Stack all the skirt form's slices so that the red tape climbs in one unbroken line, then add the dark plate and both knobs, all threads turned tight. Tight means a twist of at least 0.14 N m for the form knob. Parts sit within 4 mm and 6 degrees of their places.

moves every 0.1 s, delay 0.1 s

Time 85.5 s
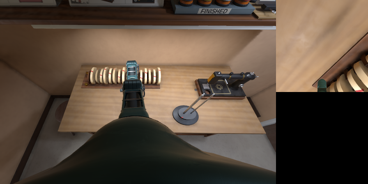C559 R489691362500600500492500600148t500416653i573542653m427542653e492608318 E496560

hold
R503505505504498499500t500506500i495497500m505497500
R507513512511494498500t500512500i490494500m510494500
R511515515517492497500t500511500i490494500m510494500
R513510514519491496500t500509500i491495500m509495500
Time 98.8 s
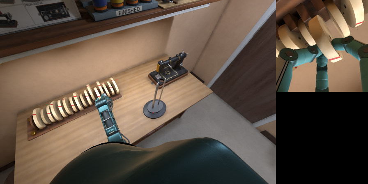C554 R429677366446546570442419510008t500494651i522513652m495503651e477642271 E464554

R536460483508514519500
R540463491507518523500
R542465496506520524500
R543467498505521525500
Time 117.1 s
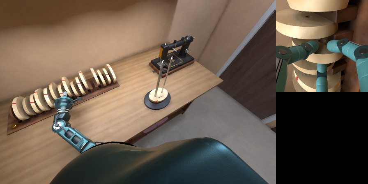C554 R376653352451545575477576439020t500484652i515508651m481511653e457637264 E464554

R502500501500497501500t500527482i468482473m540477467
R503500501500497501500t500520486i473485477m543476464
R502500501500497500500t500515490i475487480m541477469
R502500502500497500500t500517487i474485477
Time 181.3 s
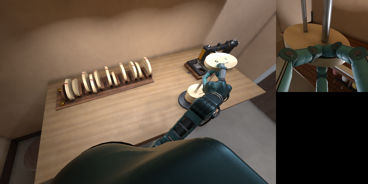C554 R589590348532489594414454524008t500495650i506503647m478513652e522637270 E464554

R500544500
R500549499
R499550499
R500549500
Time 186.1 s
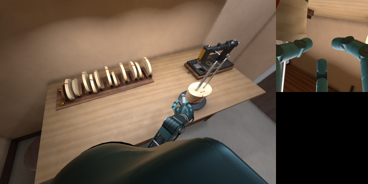C554 R560640340521532593408474530036t500474653i523513653m477513653e494647247 E464554

R430500522494479483500
R431501524495479483500
R430502524496479483500
R429502521496478483500
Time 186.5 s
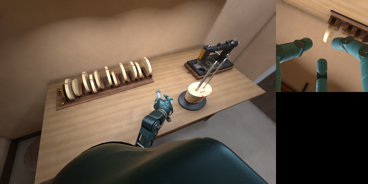C554 R529640349503537593400501503036t500474653i523513653m477513653e490647240 E464554

R428502517497478482500
R428502515498479481500
R427503513498479481500
R426502512498479481500
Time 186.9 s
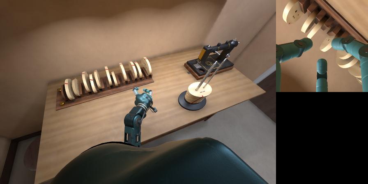C554 R498641356486543589408527473036t500474653i523513653m477513653e491647239 E464554

R427502513499481482500
R427503513500482482500
R426504512500482483500
R426504511501483483500
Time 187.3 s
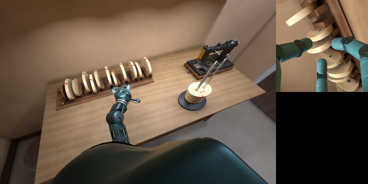C554 R467642361475550583429549449036t500474653i523513653m477513653e490647247 E464554

R428504509501484483500
R432503507501486484500
R445502504501489487500
R461501501501491491500
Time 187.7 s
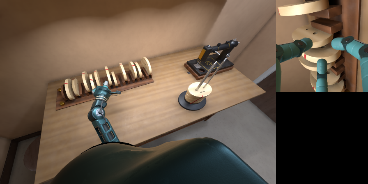C554 R436644364470556578457565437036t500474653i523513653m477513653e481646258 E464554

R480501500501495495500
hold
hold
hold
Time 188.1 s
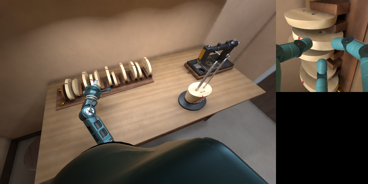C554 R425644365470558576469569435036t500474653i523513653m477513653e477644261 E464554

hold
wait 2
R500500501
hold
hold
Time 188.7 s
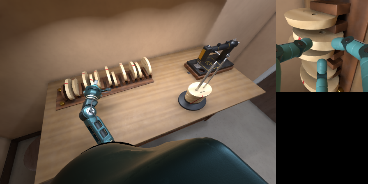C554 R425644365469557576468569435036t500474653i523513653m477513653e477644261 E464554

hold
R497505505
R495510511
R494511513
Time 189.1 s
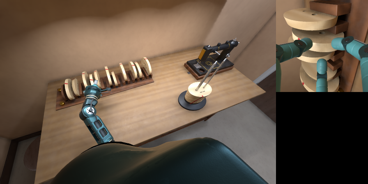C554 R424646366470557576468569435036t500474653i523513653m477513653e476644262 E464554

R495509511
R496508510
R497507509
R498504505500499500500
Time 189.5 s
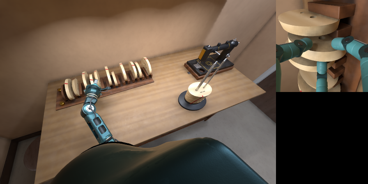C554 R422650371470557576468569435036t500474653i523513653m477513653e474643265 E464554

hold
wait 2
R500500500t500505500i495497500m504497500
hold
Rt500505500i495497500m504497500
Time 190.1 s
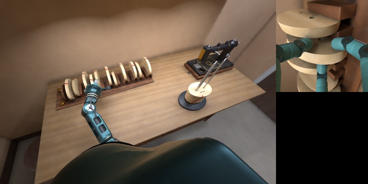C554 R422650372469557576469569435035t500475653i522513653m478513653e474643266 E464554

Rt500505500i495497500m505497500
R501500500500499500500t500505500i495497500m501500500
Rt500501500i495497500
Rt500506497i492495496m509495496
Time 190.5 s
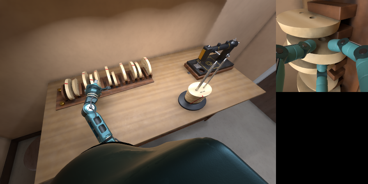C554 R422650372468557576469569435024t500481653i517510653m481511653e474643265 E464554

R500500501500499501500t500517491i479488486m525486486
R501500501500498501500t500527483i468481473m536479473
R502500501500497501500t500526483i467481471m539477469
R502500501500497501500t500519487i471483474m541476466
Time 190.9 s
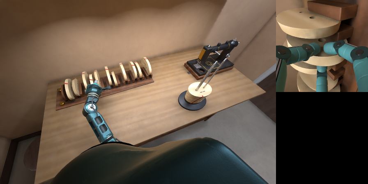C554 R422650372467557575470569434012t500490648i509505650m480512653e475643265 E464554

R502500501500496501500t500515490i473485476m541476468
R502500501500496501500t500516489
R502499501500497501500
R502499501500498501500
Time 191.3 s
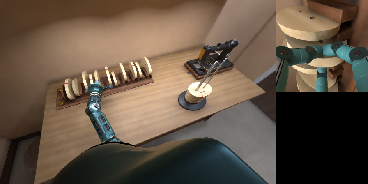C554 R423650373462557573473568432009t500494646i507504649m479512653e476643265 E464554

hold
hold
R502499499
R504493493501500501500
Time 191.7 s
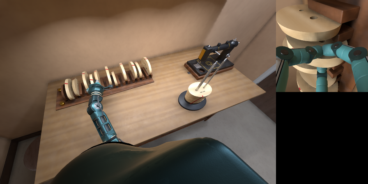C554 R423650373460557572473568432009t500494646i507504648m479512653e477643265 E464554

R507486486503499501500
R510479478505499502500
R513473472507500502500
R515466465509500503500
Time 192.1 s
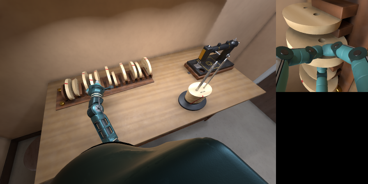C554 R426645367458553574473570434009t500494646i507504648m479512653e480645260 E464554

R518462462509501504500
R528461467508504507500
R540462477507507511500
R551465489505511515500
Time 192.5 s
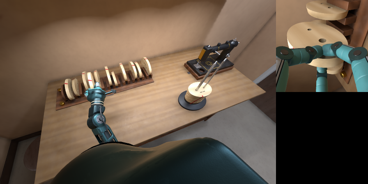C554 R434630353458542580466575443009t500494646i507504648m479512653e488647248 E464554

R558467498503514517500
R561469505503516517500
R561471508504517517500
R562473510505517518500
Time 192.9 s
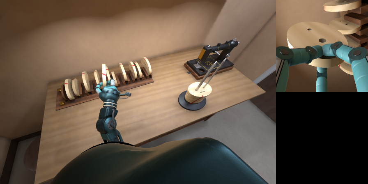C554 R458615351465528589441567456009t500494646i507504648m479512653e492647242 E464554

R563474510506517518500
R565476509506517518500
R565477508507517518500
R565478505507517518500
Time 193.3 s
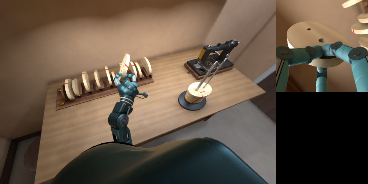C554 R485604355482514597417551477009t500494646i507504648m479512653e491647245 E464554

R565478502508517519500
R565477500509517519500
R565476498510517518500
R564475496510516517500
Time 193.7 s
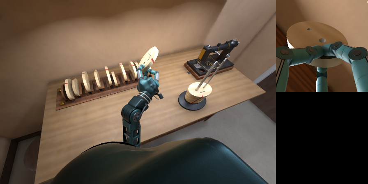C554 R513594356503501600404528503009t500494646i507504648m479512653e492647254 E464554

R564474495511515516500
R564474494511515515500
R564475493511515515500
R564478492511514515500
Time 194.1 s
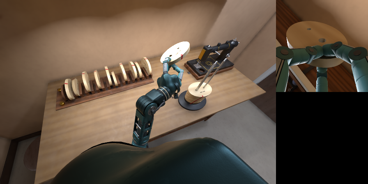C554 R540583354526490596404503526009t500494646i507504648m479512653e498644267 E464554

R565483492511513516500
R565492493510512519500
R562500494509511521500
R551506495507509518500
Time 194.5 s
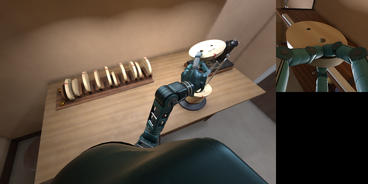C554 R568576350546485587413474542009t500494646i507504648m479512653e510638278 E464554

R536508496505506514500
R518506498502503508500
R505502499501501503500
hold
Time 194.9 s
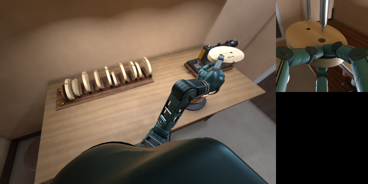C554 R585579349557489582425454547009t500494646i507504648m479512653e518633282 E464554

hold
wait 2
R499499500
hold
hold
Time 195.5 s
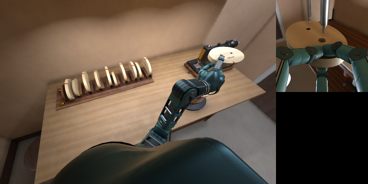C554 R585579349557489581425453547009t500494646i507504648m479512653e518633282 E464554

hold
R500501501501499499500
R500503501501498499500
R500507501
R500509500
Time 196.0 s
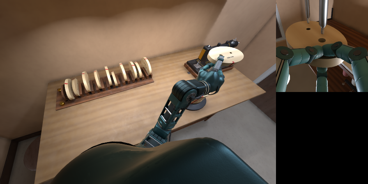C554 R585580349556488582424453545009t500494646i507504648m479512653e518634281 E464554

R499511500
R500511500
R500514500
R500517500
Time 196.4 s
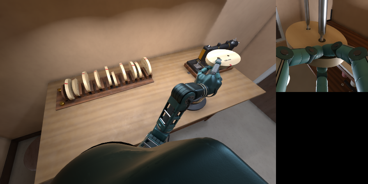C554 R585584349556488582424453545009t500494646i507504648m479512653e516636278 E464554

R500526499
R499535500
R499545500
R499551500
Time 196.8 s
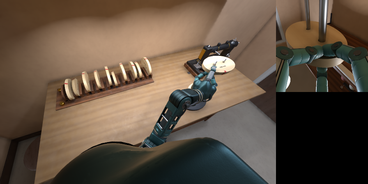C554 R585595349556488582424453545009t500494646i507504648m479512653e512640272 E464554

R500554499
R500552499
R500544500
R500535500
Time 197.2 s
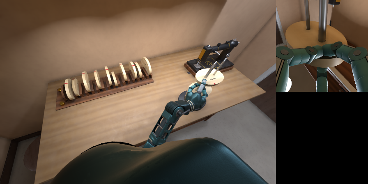C554 R585617349556488582424453545009t500494646i507504648m478512654e504644261 E464554

R500519500
R500506499
hold
hold
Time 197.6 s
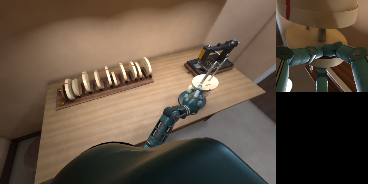C554 R585627349555488582424453545009t500494646i507504648m478512654e502645259 E464554

hold
hold
R500504500499500501500t500513491i477487480m539478472
R499508500498500501500t500500499i491495493m525486486
R499509499497500502500t500485505i509505502m506496497
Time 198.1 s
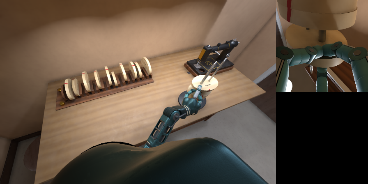C554 R585628349556490582424453545009t500494646i507504648m478512654e502645259 E464554

R499507499497500503500t500480506i516509504m499501499
R499505499496500504500t500479506i518510504
R499504500495500505500t500485504i516509504m498501499
R500503500494500505500t500495501i508505502
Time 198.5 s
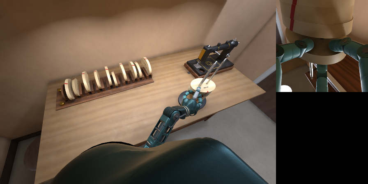C554 R585631349556497583426452548034t500473652i521512652m478513653e502645259 E464554

R500503500493500506500t500502500i501500501
R500501499492500507500t500504499i498499499m501499500
R499500499492500507500t500507498i493496497m506497498
R497499496492500506500t500509496i489494495m510494496
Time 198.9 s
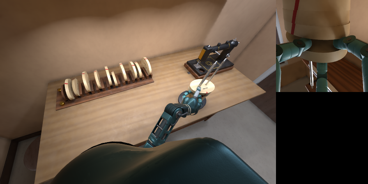C554 R585633349556511582431451553038t500473653i525514653m478513652e504645261 E464554

R495498493492500506500t500504499i495497499m504498499
R494498491491500506500i498499500
R495499491492500506500m501499500
R497505495495500504500i499499500m499500500
